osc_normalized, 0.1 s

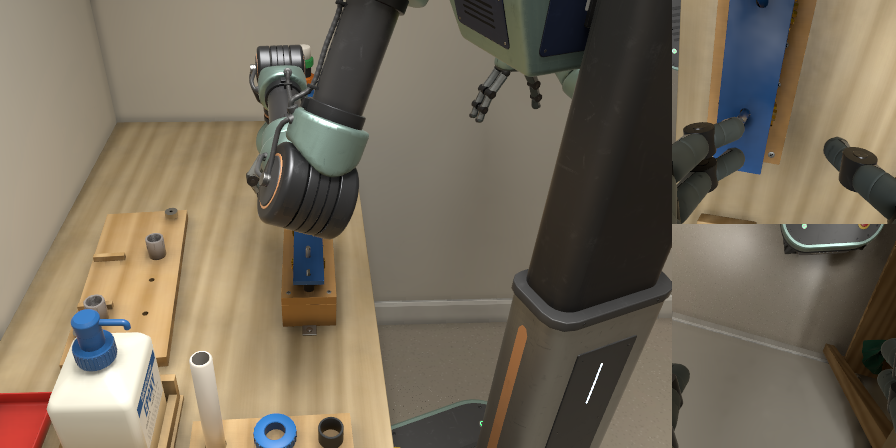R 395 -212 188, 0 0 -100, 0 100 0, 126, tips 0 -75 146, 12 74 147, -12 74 147. L 292 314 152, -2 1 -100, 19 98 0, 54, tips 0 36 145, 12 -35 147, -12 -35 146. Base. Camera -568 579 751, 74 -31 -59, -38 -93 1

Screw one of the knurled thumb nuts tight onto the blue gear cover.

[0.000, 0.000, 0.000, 0.000, 0.000, 0.000, -1.00, 0.000, 0.000, 0.000, 0.000, 0.000, 0.000, 0.000, 0.000, 0.000, 0.074, 0.068, -0.016, 0.003, -0.005, 0.106, 0.14, 0.000, 0.000, 0.000, 0.000, 0.000, 0.000, 0.000, 0.000, 0.000, 0.000, 0.000, 0.000]
